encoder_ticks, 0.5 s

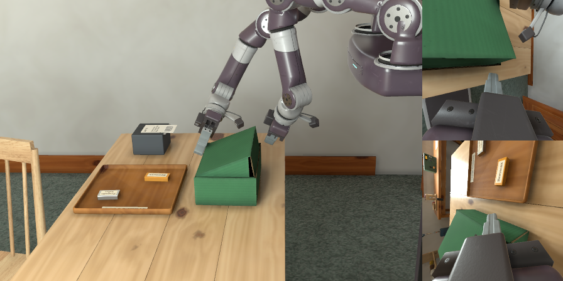R joints 8 89 17 45 -100 -49 95, 588 -97 864, 31 71 -64, 28 -71 -65, 0. L joints -33 73 7 114 160 53 -138, 370 -87 902, 33 -55 -77, -25 -84 49, 0. Torso joints 879. Base. Camera 372 1487 1520, 10 -93 -36, -99 -9 -5
2139,3064,2244,2556,915,1494,3130,0,1671,2878,2128,3350,3863,2650,481,0,879,0,0,2048

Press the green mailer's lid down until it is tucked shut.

2208,2927,2317,2668,1011,1482,3083,48,1774,2767,2079,3380,3675,2502,593,0,879,0,0,2048
